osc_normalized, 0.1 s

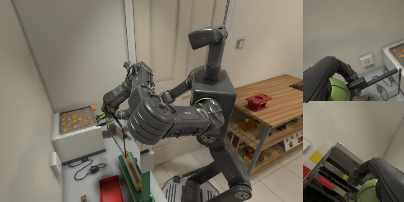R 656 9 145, 70 54 -47, 36 30 88, 19, tips 15 30 125, 24 64 125, 6 64 125, -10 41 66, -22 39 60. L 439 210 408, 26 -14 -96, -71 -70 -9, 7, tips 15 -37 124, 23 -59 125, 7 -58 125, -10 -43 56, -22 -42 51. Base. Camera 135 766 814, 19 -84 -51, -98 -21 -1

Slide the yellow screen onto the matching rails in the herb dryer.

[-0.064, -0.056, 0.030, -0.015, 0.027, -0.013, 0.56, 0.000, 0.000, 0.000, 0.000, 0.000, 0.000, -0.006, -0.002, -0.003, 0.000, 0.000, 0.000, 0.000, 0.000, 0.000, 0.000, 0.000, 0.000, 0.000, 0.000, 0.000, 1.00, 0.000, 0.000, 0.000, 0.000, 0.000, 0.000, 0.000, 0.000, 0.000, 0.000, 0.000, 0.000, 0.000, 0.000, 0.000, 0.000, 0.000, 0.000]
